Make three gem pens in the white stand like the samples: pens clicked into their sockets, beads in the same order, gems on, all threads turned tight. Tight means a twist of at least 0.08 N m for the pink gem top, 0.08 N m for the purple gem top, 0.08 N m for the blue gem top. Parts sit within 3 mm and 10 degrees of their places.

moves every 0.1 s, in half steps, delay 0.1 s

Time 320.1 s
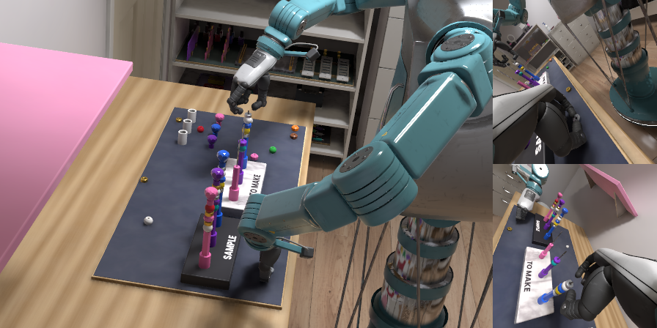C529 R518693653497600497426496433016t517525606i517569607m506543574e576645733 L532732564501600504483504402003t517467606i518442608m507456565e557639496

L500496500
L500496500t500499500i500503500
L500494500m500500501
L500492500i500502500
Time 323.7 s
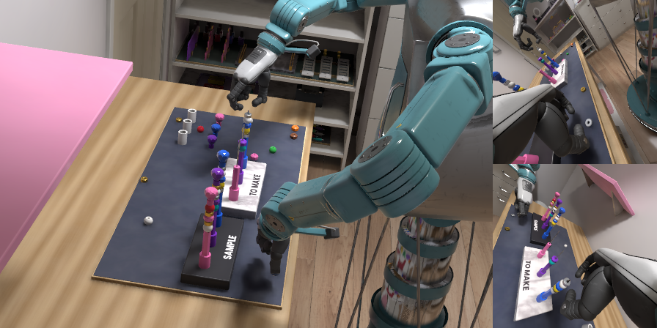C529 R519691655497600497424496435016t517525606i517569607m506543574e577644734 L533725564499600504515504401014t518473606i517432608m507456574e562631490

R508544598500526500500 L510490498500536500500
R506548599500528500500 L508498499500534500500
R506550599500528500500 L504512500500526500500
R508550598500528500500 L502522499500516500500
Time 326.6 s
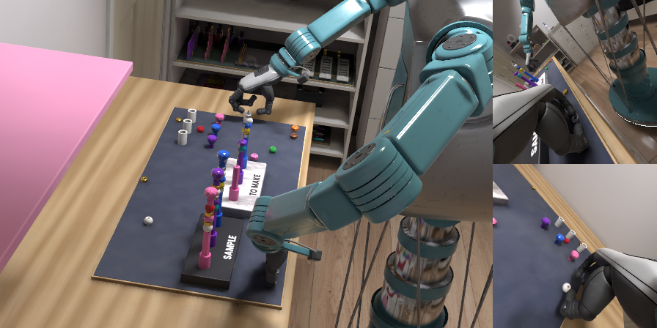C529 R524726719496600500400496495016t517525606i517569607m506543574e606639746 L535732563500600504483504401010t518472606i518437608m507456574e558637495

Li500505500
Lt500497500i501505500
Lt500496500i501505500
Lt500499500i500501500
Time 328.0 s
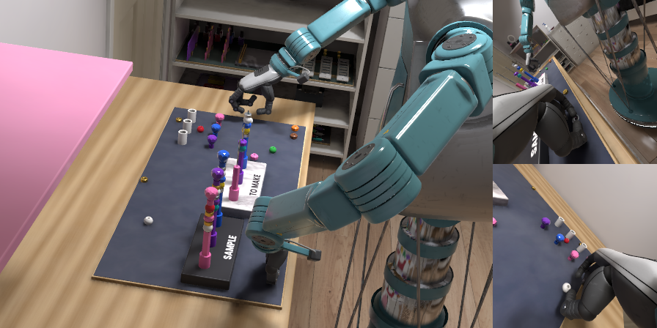C529 R524726720496600500400496495016t517525606i517569607m506543574e606639746 L535732563500600504483504401003t518467606i519442608m507456568e558637495

L499500498m500500497
hold
L500498500
hold
L500498500
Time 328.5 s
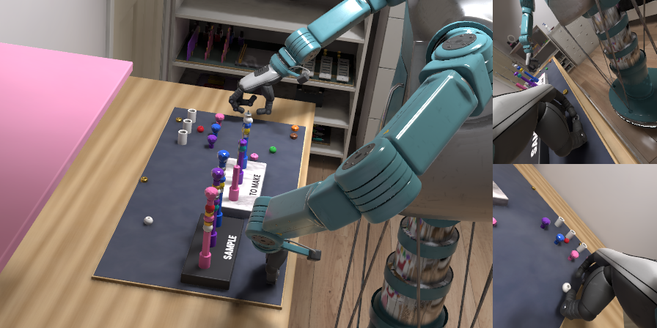C529 R524726720496600500400496495016t517525606i517569607m506543574e606639746 L535732563500600504483504401003t518467606i519442608m507456564e558637495

L499498498
L500496500
L500492500
L500492500
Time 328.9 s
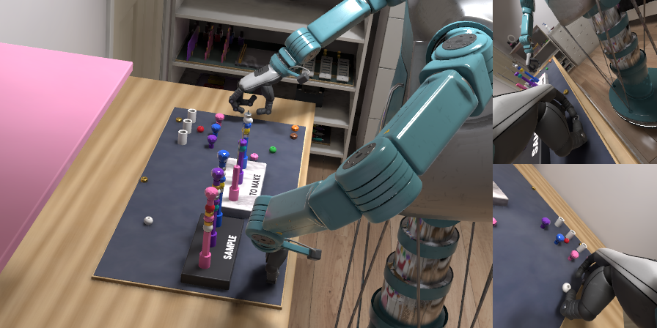C529 R524726720496600500400496495016t517525606i517569607m506543574e606639746 L535731563500600504483504401003t518467606i519442608m507456564e558637494

L500494500
hold
hold
hold
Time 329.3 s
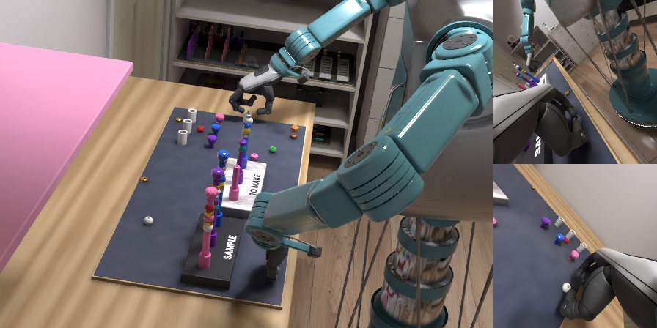C529 R524726720496600500400496495016t517525606i517569607m506543574e606639746 L535730563500600504483504401003t518467606i519442608m507456564e558636494

L501480513499496498500
L500460532499490498500
L498450559500482500500
L497448581500478500500
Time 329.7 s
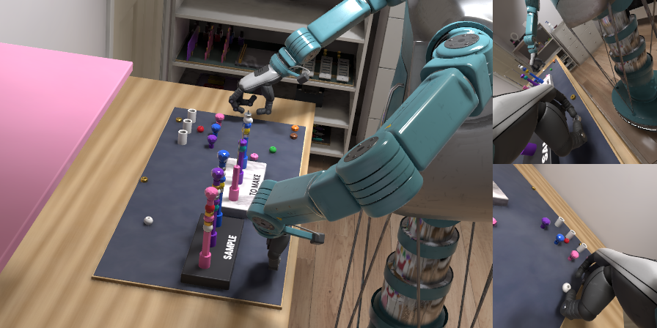C529 R524726719496600500400496495016t517525606i517569607m506543574e606639746 L535725567501600503488504401003t518467606i519442608m507456564e558634494

L498446594500476500500
L498446596502474499500e465502530
L498446596502474499500e472522531
L498448594500474500500
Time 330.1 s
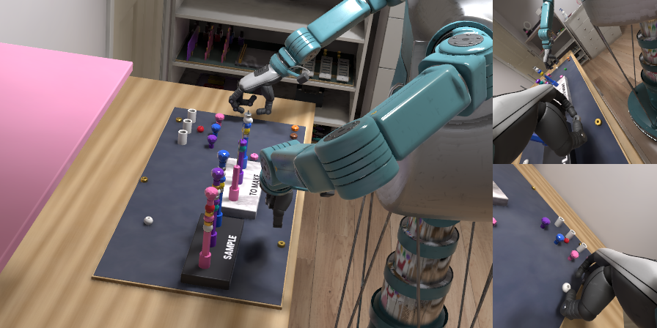C529 R524726720497600500400497495016t517525606i517569607m506543574e606639746 L535714587500600504505504400003t518467606i519442608m507456564e550631499

L494448596500474500500
L492448596502472499500
L487448594502472499500
L477448592500474500500
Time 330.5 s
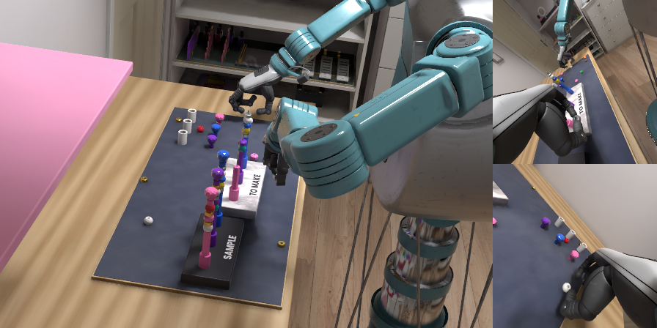C529 R524726720497600500400497495016t517525606i517569607m506543574e606639746 L534703607500600504524504403003t518467606i519442608m507456564e543638509

L462448587501474502500
L451448581501474502500e456492581
L445454572500474500500e461486574
L444460564500476500500e468482569
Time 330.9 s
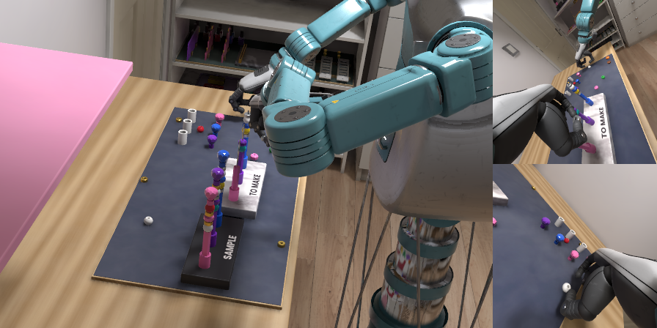C529 R524726720497600500400497495016t517525606i517569607m506543574e606639746 L525692625498600503542504409003t518467606i519442608m507456564e533640526

L453480548500480500500e481494553
L466496533501486502500
L483504518501492502500
hold
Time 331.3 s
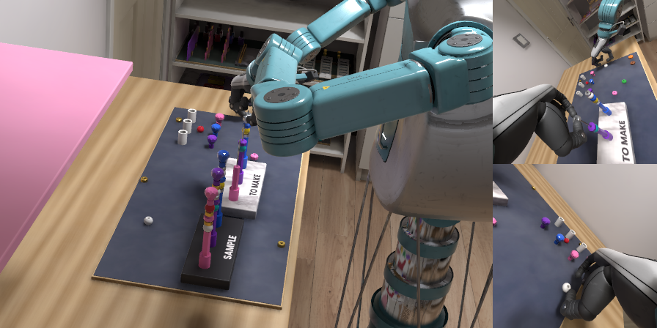C529 R524726720497600500400497495016t517525606i517569607m506543574e606639746 L517688634498600503553503415003t518467606i519442608m507456564e528638538

hold
hold
R500516500 L499508498
R500530500 L498518501
R500534500 L498522501
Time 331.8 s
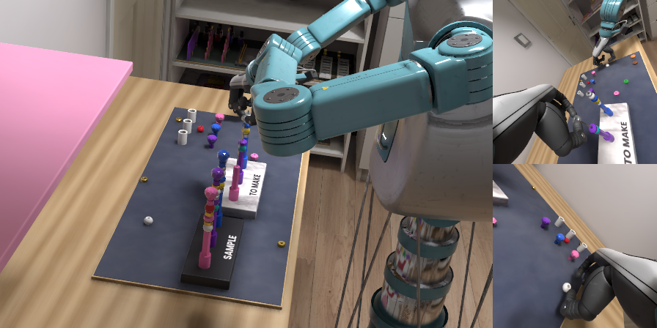C529 R524727720496600500400496495016t517525606i517569607m506543574e606640746 L516689634498600503554504416003t518467606i519442608m507456564e528639539

R500530500 L500520500
R502518499 L502530499
R500506500 L500540500
L500538500
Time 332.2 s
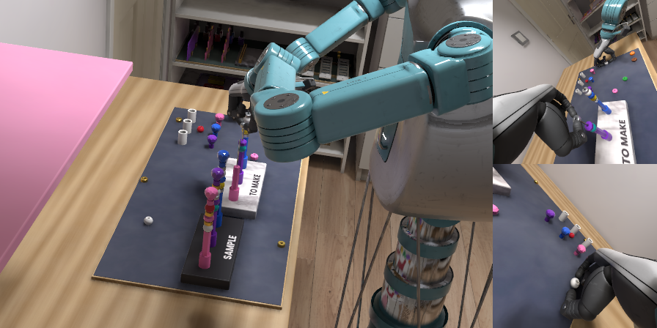C529 R525732720496600500400496495016t517525606i517569607m506543574e605644745 L516694634498600503554504416003t518467606i519442608m507456564e529642539

L500528500
Rt501500501 L498516501
Lt499499499
L500500500
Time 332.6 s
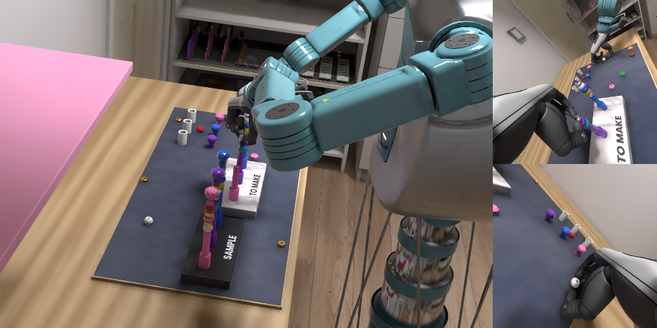C529 R525732719497600500400497495016t517525606i517569607m506543574e605644745 L516700634498600503554504416003t518467606i519442608m507456564e531646539

Rt501500501
hold
hold
Rt500502501i500498500 Li500504498
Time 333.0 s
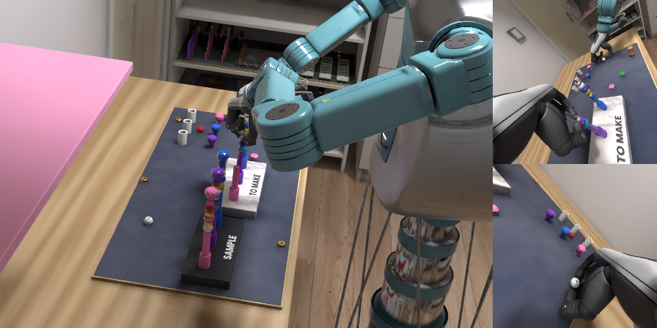C529 R524732720497600500400497495016t517525606i517569607m506543574e605644745 L516700634498600503554504416003t518467606i519442608m507456564e531646539

Rt501505500i501495500 Lt500499500i500501500
Lt500501500i500499500
Rt501504500i501495500 Lt500502500
Ri500495500 Lt500503500i500498500
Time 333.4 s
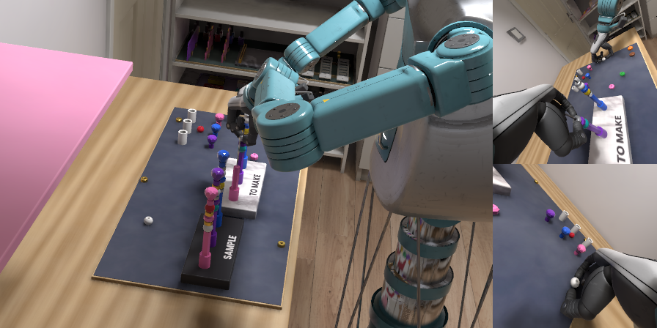C529 R525732720497600500400497496012t517527606i518565607m506543574e605643745 L516700634498600503554504416004t518467607i518441608m507456564e531646539

Ri500495500 Lt500503500i500498500
Rt500503500i500495500 Lt499505500i499493499m500500502
Rt500504500i500495500 Lt499506501i499492499m500501505
Rt500505500i500495500 Lt499504500m500500506
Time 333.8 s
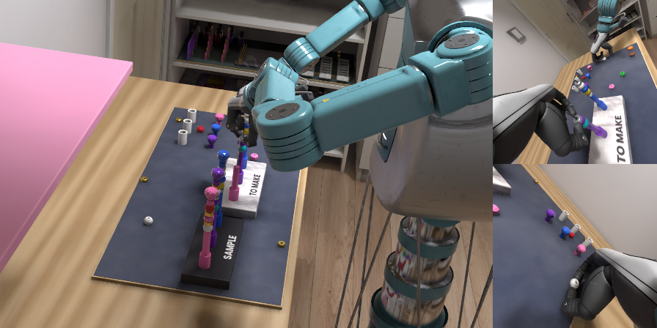C529 R525732720497600500400497495008t517529606i518560608m506543574e605644745 L516700634498600503554504416009t518471606i518438608m507456565e531646539

Rt500501500i500499500 Lm499500506
Rt501502499i501498498m500500499 Lm499500505
Rt501502499m500500497
Rt501503499i501496498 Lm500500502
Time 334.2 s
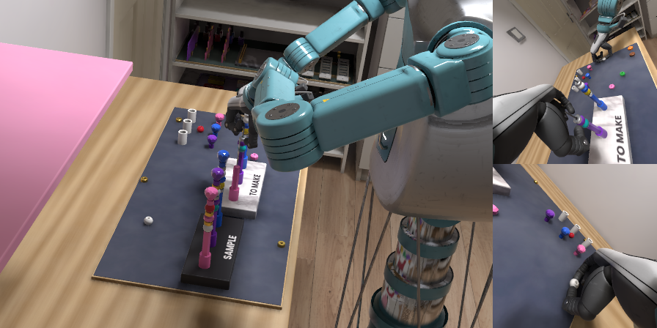C529 R524732720496600500400496495005t517531606i518558608m506543574e605644745 L516700634498600503554504416016t517475606i517432607m506457572e531646539

Rm500500497
Rm500500497 Lm500500501
hold
Rm500500497
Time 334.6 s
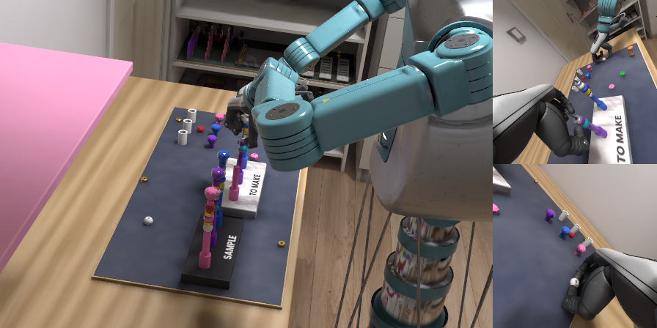C529 R525732720497600500400497495004t518532606i519559608m507543569e605644745 L516700634498600503554504416016t517475606i517432607m506457574e531646539

hold
R499498498m500500497 L500488500
R499492498 L498464501
R500478494500498500500 L487452499500502500500
R498460484500494500500t499502499m500501499 L467460494500506500500e489462494
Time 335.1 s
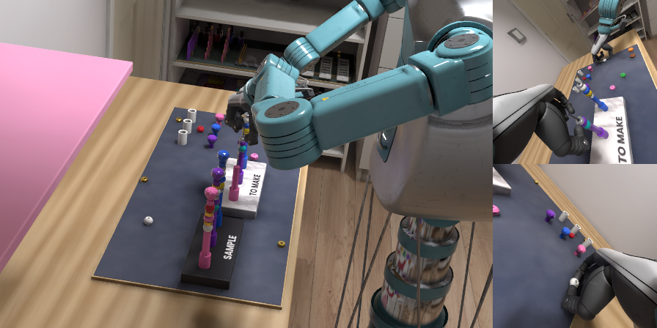C529 R525732719497600500400497495004t518532606i519559608m507543566e605643745 L516697634498600503554504416016t517475606i517432607m506457574e530644539

R496448463500488500500 L443488489500508500500e492468490
R495440440500482500500 L420518485500510500500
R494436422500480500500 L408538482500512500500
R492432417500480500500 L404544483500512500500
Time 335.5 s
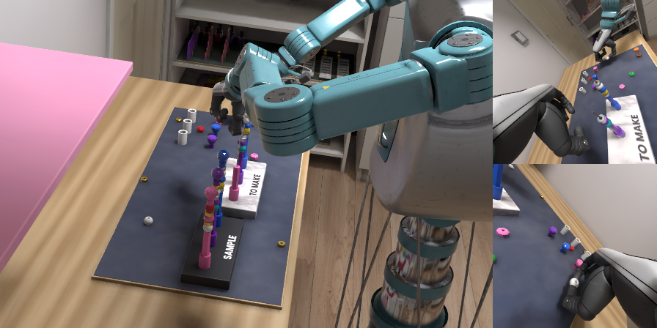C529 R524722712496600500401496487004t518532607i519559608m507544565e605639746 L505694633498600503549504413016t517475606i517432607m506457574e528638538

R491434415500480500500 L406546482500512500500
R494436416500478500500 L405546481500512500500
R493436414498478501500 L411548472501512502500
R491436415498480501500 L418548458501514502500
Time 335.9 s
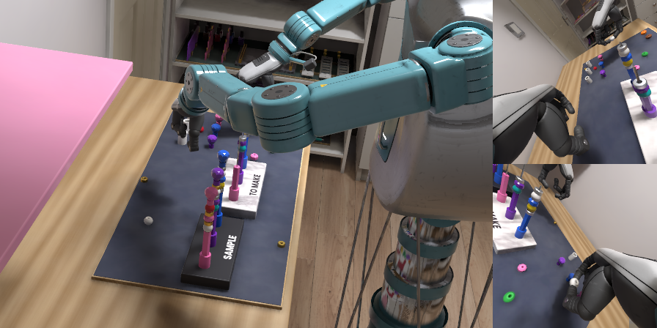C529 R522708694496600500404496473004t518532607i519559608m507544565e601638746 L485703629499600503541503409016t517475606i517431607m506457574e528640543

R491436415500480500500 L434548439501514502500
R493438414499478498500e442504481 L456548421501514502500
R493442410499478498500e435506475 L482544408499514503500
R492450406500478500500e430512466 L498538401498514501500
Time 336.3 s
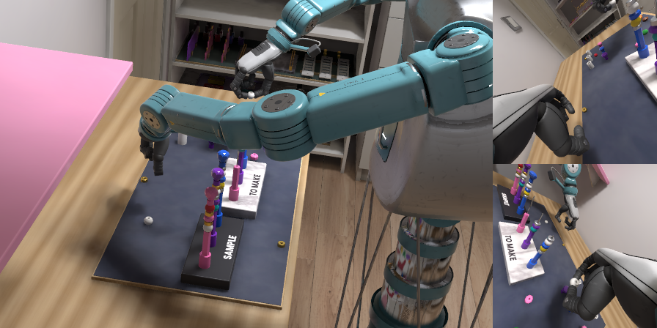C529 R520694676496600499409496458004t518532607i519559608m507544565e591640743 L472713617499600504532504405016t517475606i517431607m506457574e530647548

R492462402500478500500e426518457 L507534411498512501500
R490474398500478500500e422520448 L508530430500508500500
R490488396498480501500e425522440 L505530455500506500500
R490498396498480501500 L503534475500504500500
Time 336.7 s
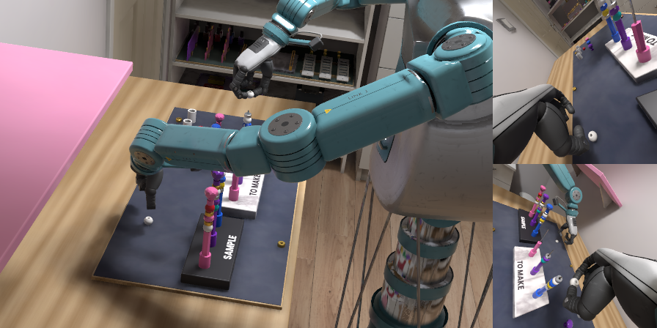C529 R519686655497600498417497444004t518532607i519559608m507544565e575643734 L472720599499600504524504403016t517475606i517431607m506457574e533650539

R491508411500482500500 L503528490
R495518435500484500500 L501514497
R497518462500490500500
L500500500
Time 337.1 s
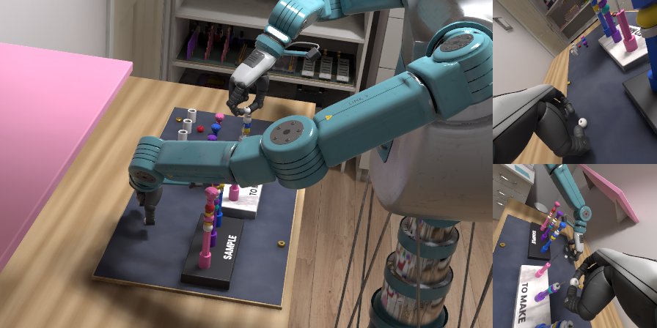C529 R517687637497600498425497434004t518532607i519559608m507544565e563648722 L472726596499600504522504403016t517475606i517431607m506457574e534653540

hold
hold
hold
R500510500
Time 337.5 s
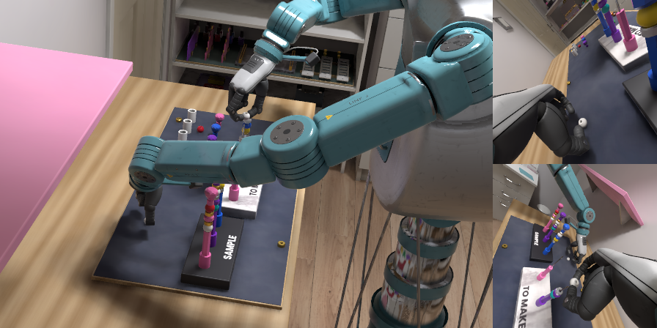C529 R517688635497600498426497432004t518532607i519559608m507544565e563649720 L472726596499600504522504403016t517475606i517431607m506457574e534653540

R500518500
R500518500
R498516501
R498524501
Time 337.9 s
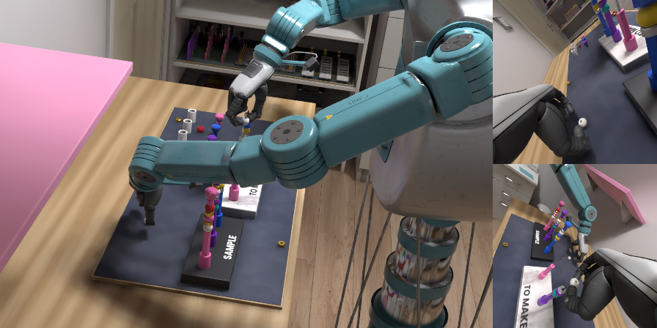C529 R516691635497600498426497432004t518532607i519559608m507544565e563650720 L472726596499600504522504403016t517475606i517431607m506457574e534653540

R500532500
R500530500
R500524500
hold
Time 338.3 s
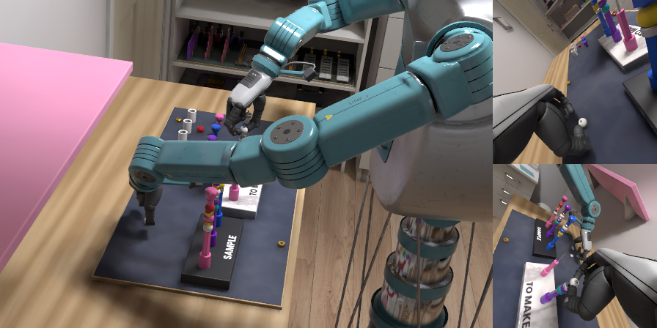C529 R516697635497600498426497432004t518532607i519559608m507544565e565652720 L472726596499600504523504403016t517475606i517431607m506457574e534653540

R500504500
hold
hold
L500514500
L500528500
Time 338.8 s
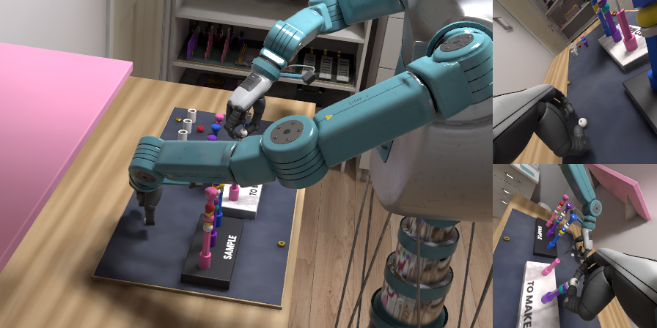C529 R516698635497600498426496432004t518532607i519559608m507544565e565653719 L472726596499600504523504403016t517475606i517431607m506457574e534653540

L501534502
L501530502
L500518500
hold
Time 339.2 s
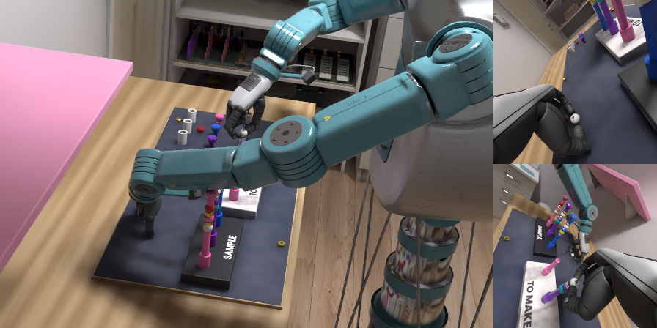C529 R516698635497600498426496432004t518532607i519559608m507544565e565653719 L472732596500600504523504403016t517475606i517431607m506457574e535656545

hold
Lt500500501
hold
Rt500501499i500498499 Lt500495500i500505500
R500500500t499500500i500499500 L500504500500502500500
Rt500499500i500501500
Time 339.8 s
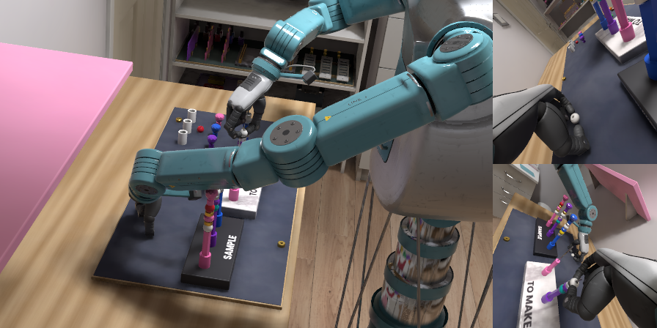C529 R516698635497600498426496432004t518532606i518559608m507544565e565653719 L472732596499600504523504403014t517474606i517434608m506457574e535656546

Rt500498500i500501500 Li500505500
Rt500497501i500502500
Rt500496501i500503499 Lt500497501i500505500
Rt500494501i499507499m500499504 Lt501497501i501505500
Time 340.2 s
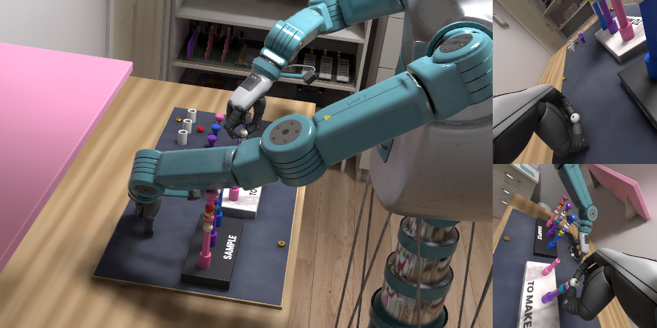C529 R516698635497600498426496432008t517530607i518561608m507544565e565653719 L472732596499600504522504403008t517471606i518438608m506457574e535656546

Rt500497499m500500506 Li501505500
Ri499504500m500500506 Li500501500
Rm500500505 Lt500499499i500501499m500500499
Rm500500504 Lt500498498i500503498m500500497
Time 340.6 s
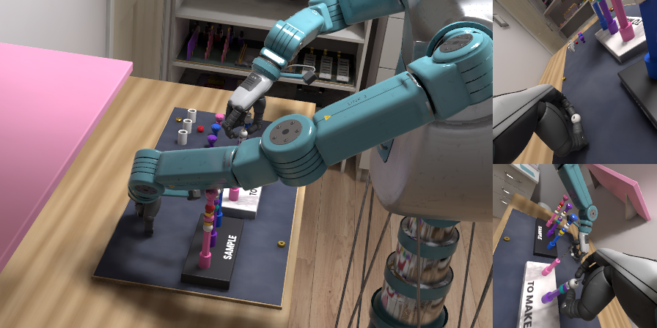C529 R516698635497600498426496432015t517526607i517567608m507544571e565653719 L472732596499600504522504403005t517469607i518441608m506457574e535656546

hold
Lt501497499i501504498m500500497
Li501504499m500500497
Lt500498500m500500497
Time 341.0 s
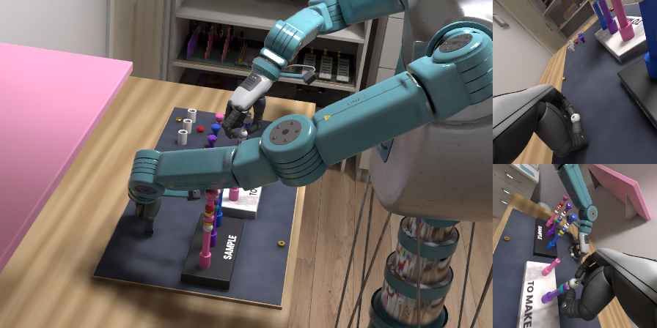C529 R516698635497600498426496432014t517526607i517568608m507544574e565653719 L472732596499600504522504402004t518468605i518441607m506457571e535656546

hold
Lm500500497
R500496500 L502502499
R500472500 L502496499
R499446503500502500500 L502486499m500499498
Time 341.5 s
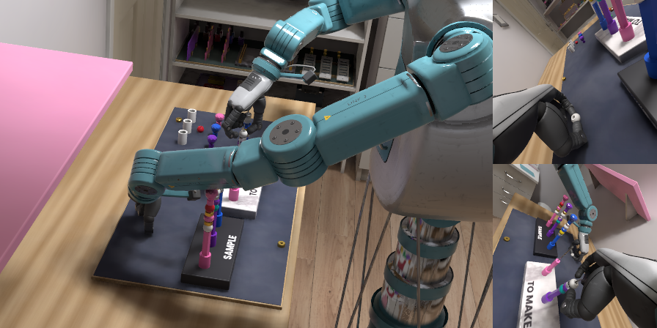C529 R516698635497600498426496432014t517526607i517568608m507544574e565653719 L472732596499600504522504403004t518467606i519441608m506457567e535656546

R496432510500516500500 L500464500
R489436522500530500500e490472508 L498448501
R478468546500538500500 L500442504
R466502570500540500500 L499442509e492468469
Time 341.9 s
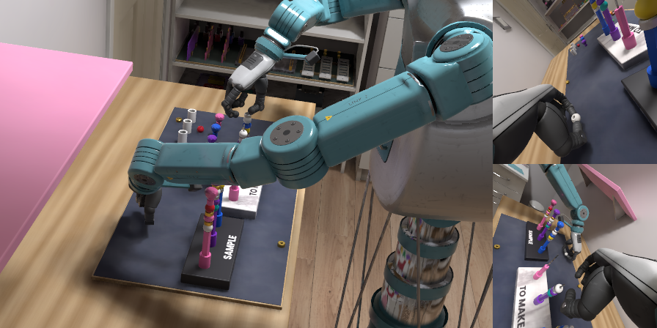C529 R515686637497600498420496441014t517526607i517568608m507544574e563648721 L472726596499600504522504402004t518467606i519441608m506456565e534653540

R462530585500540500500 L499436518500498500500e489464474
R456538592500538500500 L504428526500496500500e490462476
R456542594500538500500 L527424539500492500500e496460463
R456542594500540500500 L556426546500488500500e500458452
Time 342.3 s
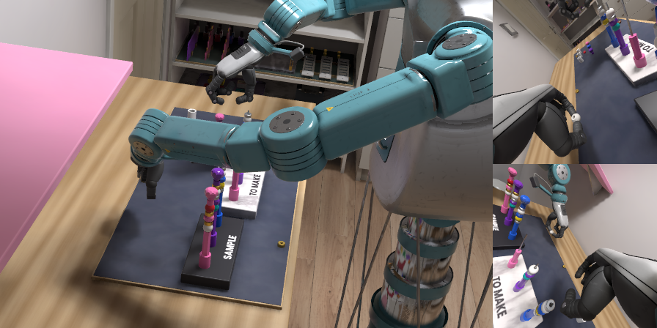C529 R508689654497600499406496466014t517526607i517568608m507544574e569648726 L472712599499600504523504403004t518467606i519441608m506456565e532646535

R456544594500540500500 L574430549502486499500e502456452
R456542594501540502500 L583434548502484499500e504458462
R456544594501540502500 L589440548501484497500
R456542594501540502500 L591442547501482497500
